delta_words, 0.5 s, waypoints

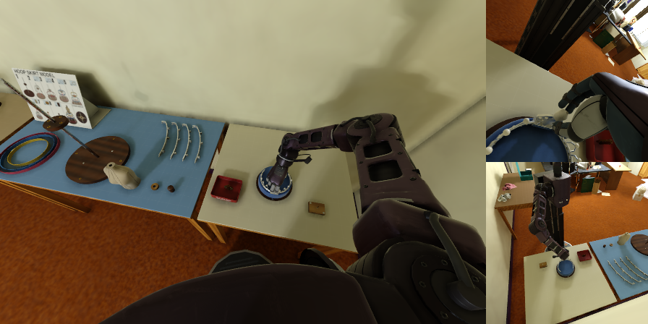R 141 639 308, 0 100 1, -51 1 -86, 20, tips 13 23 104, 20 56 106, 5 56 105, -8 34 56, -18 33 50. Base. Head -10 56. Camera 753, 0 83 56, 100 0 0

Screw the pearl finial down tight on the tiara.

R up 1 near 1 ccw 63t500500500i500501500m500500500r500500500l500500500 B500500500 E500499
